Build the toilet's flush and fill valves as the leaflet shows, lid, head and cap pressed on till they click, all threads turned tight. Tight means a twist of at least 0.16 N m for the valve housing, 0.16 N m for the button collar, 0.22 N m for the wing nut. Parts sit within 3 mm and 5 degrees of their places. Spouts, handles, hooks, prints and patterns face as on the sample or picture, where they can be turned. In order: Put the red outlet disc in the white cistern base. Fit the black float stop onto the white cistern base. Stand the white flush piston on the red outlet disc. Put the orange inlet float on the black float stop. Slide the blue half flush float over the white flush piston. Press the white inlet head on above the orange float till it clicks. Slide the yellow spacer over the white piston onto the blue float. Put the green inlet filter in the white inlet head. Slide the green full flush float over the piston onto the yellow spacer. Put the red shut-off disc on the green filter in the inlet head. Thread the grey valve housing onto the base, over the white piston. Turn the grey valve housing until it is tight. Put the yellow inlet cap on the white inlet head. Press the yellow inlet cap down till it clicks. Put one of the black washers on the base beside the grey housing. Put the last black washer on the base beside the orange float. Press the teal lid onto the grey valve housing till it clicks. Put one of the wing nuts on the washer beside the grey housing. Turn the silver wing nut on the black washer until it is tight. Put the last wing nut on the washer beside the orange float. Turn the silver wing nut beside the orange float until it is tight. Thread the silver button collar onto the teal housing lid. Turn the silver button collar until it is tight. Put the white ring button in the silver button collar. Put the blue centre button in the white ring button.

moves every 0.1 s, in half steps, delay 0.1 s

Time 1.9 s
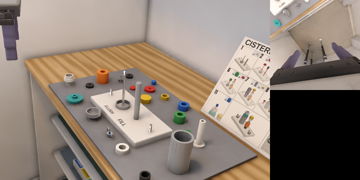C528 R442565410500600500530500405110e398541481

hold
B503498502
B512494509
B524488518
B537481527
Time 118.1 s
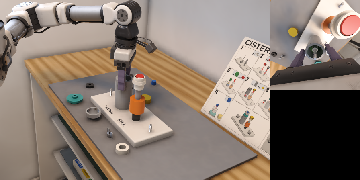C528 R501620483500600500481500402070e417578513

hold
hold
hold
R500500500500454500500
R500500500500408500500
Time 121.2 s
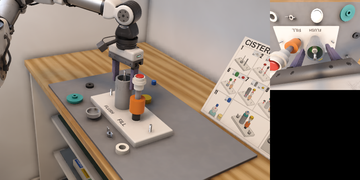C528 R501620483500600500428500570070e414553508

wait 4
R500500500500500500496
hold
hold
R500500500500544500500
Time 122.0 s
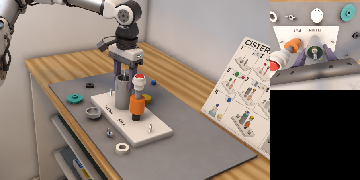C528 R501620483500600500428500570057e415553508

R500500500500586500500
R500500500500610500500
R500500500500610500500
R500500500500612500500
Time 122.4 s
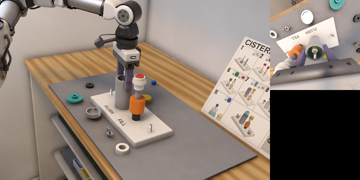C528 R501620483500600500477500597057e415559510

R500500500500612500500
R500500500500612500500
R500500500500612500500
R500500500500612500500
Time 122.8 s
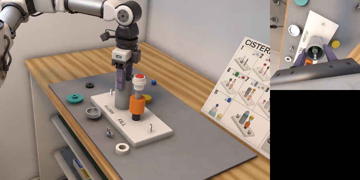C528 R501620483500600500552500585057e415565511

R500500500500612500500
R500498498500612500500
R500498498500612500500
R500498498500612500500
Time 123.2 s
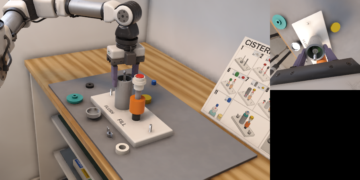C528 R501620483500600500597500524057e416570512

R500498498500612500500
R500498500500612500500
R500498500500612500500
R498498498500612500500e500492498
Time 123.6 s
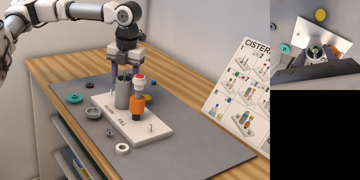C528 R501620483500600500586500449057e417575513

R498498498500606500500
R498498498500572502500
R498498500500536502500
hold
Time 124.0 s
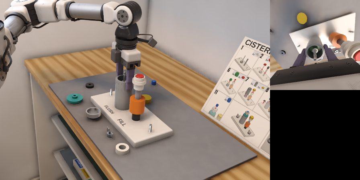C528 R501620483500600500545500411058e417574512

R502500502500504500495
hold
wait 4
R502500502500502500513
hold
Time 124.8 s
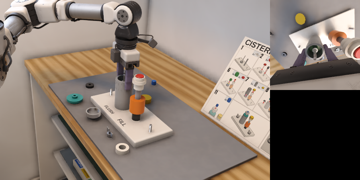C528 R501620483500600500543500410057e417574512

hold
hold
hold
hold
R500494500
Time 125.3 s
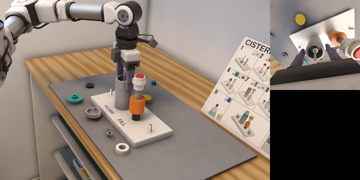C528 R501620483500600500542500409070e417574512

R500482500
R507464507500502500500
R519450519500504500500e511460494
R536458539500506500500e521440489
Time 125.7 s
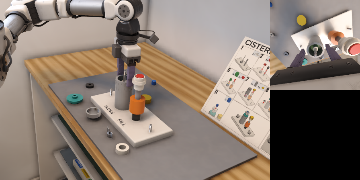C528 R503614484500600500541500409070e418570512

R555486558500510500500e533460491
R567522567500512500492
R565554567500512500500
R555576556502510500500
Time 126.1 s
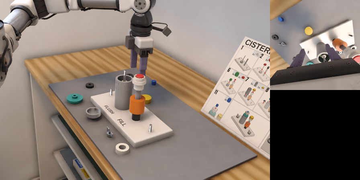C528 R514616497499600499534500406070e426567511

R541590542502508498500
R526588526
R512574512
R505552503
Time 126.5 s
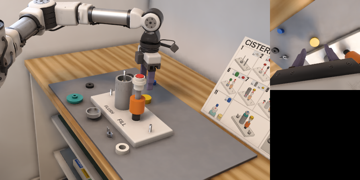C528 R520633503500600500531500405062e431576511

R500534500
R500518500
hold
hold
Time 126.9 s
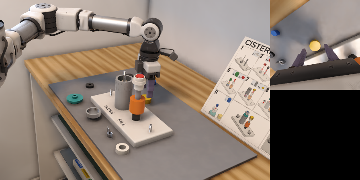C528 R520637503500600500531500405062e431578512

hold
R500500500
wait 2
R500510500
R500520500
R500530500
R500534500
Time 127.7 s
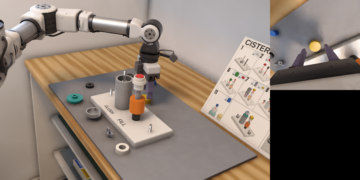C528 R520640503500600500531500405062e431580512

R500528500
R500518500500502500500
hold
hold
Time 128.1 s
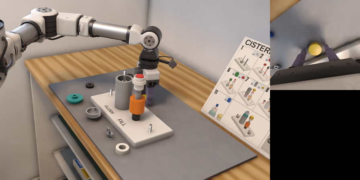C528 R520645503500600500530500405062e431582512

hold
R500500500500500500474
hold
hold
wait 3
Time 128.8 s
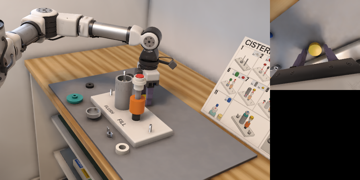C528 R520645503500600500530500405043e431582512

hold
hold
R500494500500500500492
R500484500
R500464498
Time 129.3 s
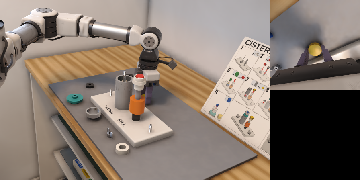C528 R520644503500600500530500405041e431581512

R499442494500498500500
R498422488
R495408479500496500500
R493402467
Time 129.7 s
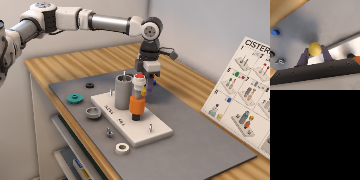C528 R520632501500600500531500405041e430574511

R491402457500494502500
R490408445498492502500
R488414437498492500500
R485422429500492500500
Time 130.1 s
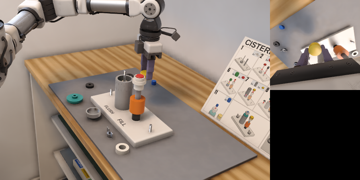C528 R518612492500600500536500407041e431563509

R482430422500490500500
R481442418500488500500
R481454418498488500500
R485470425498490500500
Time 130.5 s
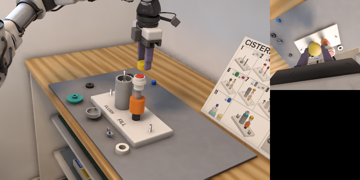C528 R515599476500600501542500409041e432555507

R487490439498494500500
R492504461498496500500
R497512480
R499510492500498500500
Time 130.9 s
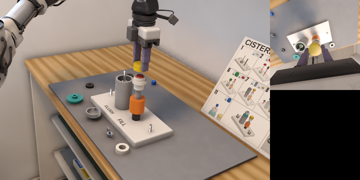C528 R513597465500600500546500411041e433553506

R500506498
hold
hold
hold
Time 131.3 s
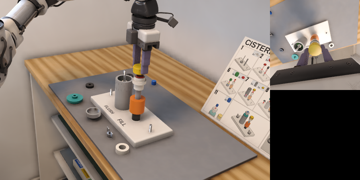C528 R513598465500600500547500412041e433554506

hold
R500508500
R500516500
R500520500
R500518500
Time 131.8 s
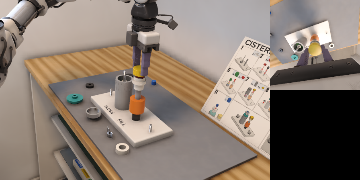C528 R513600465500600500547500412041e433555506

R500516500
R500512500
hold
hold
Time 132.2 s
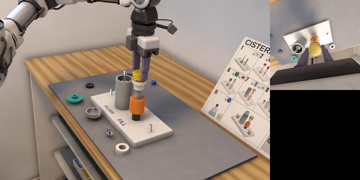C528 R513603465500600500547500412041e433556507

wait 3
R500504500
R500508500500500502511
hold
R500504500500500500500
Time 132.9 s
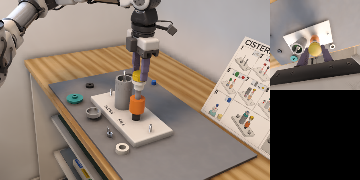C528 R513604465499600500547500412041e434556507

hold
hold
R500500500
R500496500
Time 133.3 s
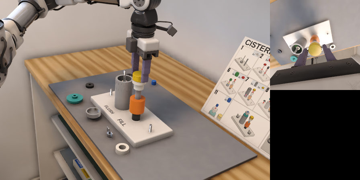C528 R513604465500600500547500412052e434556507

R500484500
R500474500
R500478500
hold
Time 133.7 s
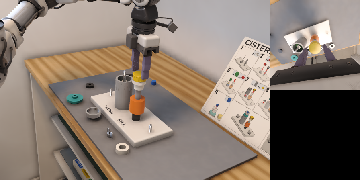C528 R513600465500600500547500412052e434555506

hold
R500500500500500500467
hold
hold
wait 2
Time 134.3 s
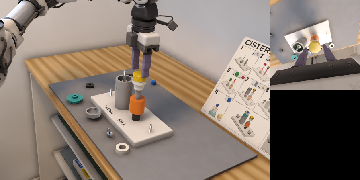C528 R513600465500600500547500412040e434555506

hold
hold
hold
R500502500
R500508500
